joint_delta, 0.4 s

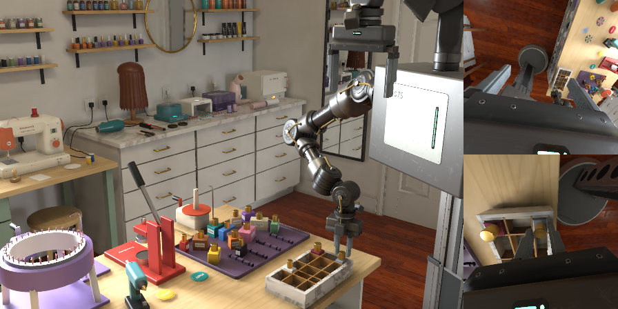R joints 21 61 -100 131 -30 -65 86, 107 -310 89, 0 0 -100, -60 80 0, 29. L joints 161 16 -122 105 -65 63 -160, 400 149 724, 0 0 -100, 45 -89 0, 110. Torso joints 915. Base. Camera 981 989 881, -33 -90 -28, -94 35 -1

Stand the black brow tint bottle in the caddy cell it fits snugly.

R641496425588269496769500 L500499501500500500501500 B500500500
